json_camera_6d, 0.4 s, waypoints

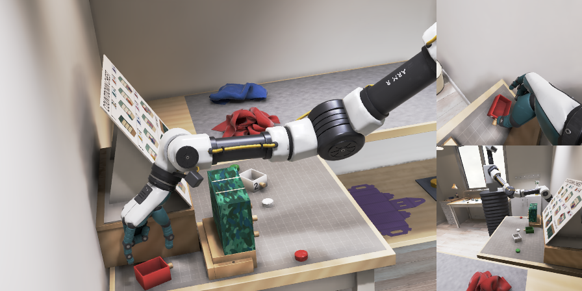R -142 215 1286, 11 91 39, -87 28 -40, 48, tips 15 3 125, 15 89 126, 6 43 74, -10 40 66, -21 39 59. Base. Camera 772, -11 -91 -40
{"arm": {"position": [-0.142, 0.215, 1.286], "rotation": [0.472, 0.298, -0.829, -0.874, 0.278, -0.398], "gripper": 0.048, "thumb": [0.015, 0.003, 0.125], "index": [0.015, 0.089, 0.126], "middle": [0.006, 0.043, 0.074], "ring": [-0.010, 0.040, 0.066], "little": [-0.021, 0.039, 0.059]}, "base": [0.000, 0.000, 0.000]}

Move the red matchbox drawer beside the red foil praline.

{"arm": {"position": [-0.133, 0.260, 1.308], "rotation": [0.481, 0.300, -0.824, -0.869, 0.290, -0.401], "gripper": 0.048, "thumb": [0.015, 0.003, 0.125], "index": [0.015, 0.090, 0.126], "middle": [0.006, 0.044, 0.074], "ring": [-0.010, 0.040, 0.066], "little": [-0.021, 0.039, 0.059]}, "base": [0.000, 0.000, 0.000]}
